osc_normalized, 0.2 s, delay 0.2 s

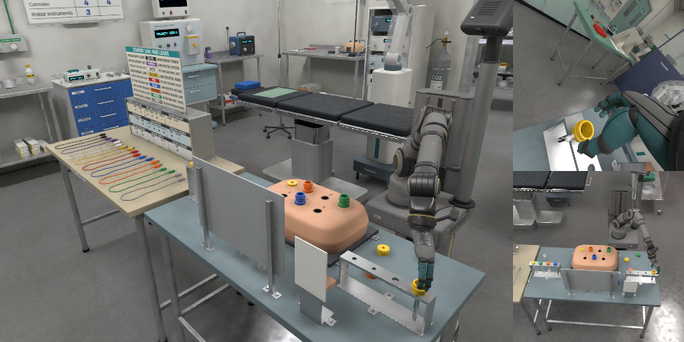R 551 294 148, 0 0 -100, 86 50 0, 54, tips 13 6 105, 20 73 106, 5 72 105. Base. Camera 1308 581 757, -60 -69 -40, -74 67 -4

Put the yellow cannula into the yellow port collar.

[0.000, 0.000, 0.000, 0.000, 0.000, 0.000, -0.35, 0.000, 0.000, 0.000, 0.000, 0.000, 0.000, 0.000, 0.000, 0.000, 0.000, 0.000, 0.000]
